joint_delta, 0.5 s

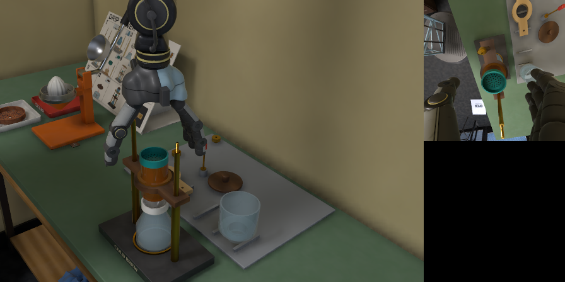R joints -2 40 -3 128 10 12 -21, 554 0 269, 1 1 -100, 98 20 1, 148, tips 0 -87 177, 30 85 178, 0 84 179, -30 85 178. Torso joints 794. Base. Camera 448 -808 771, 23 83 -51, 97 -23 6

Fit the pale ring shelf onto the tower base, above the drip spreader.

R416409463489491605566467t500515500i500479499m500480499r500479499 B500500500
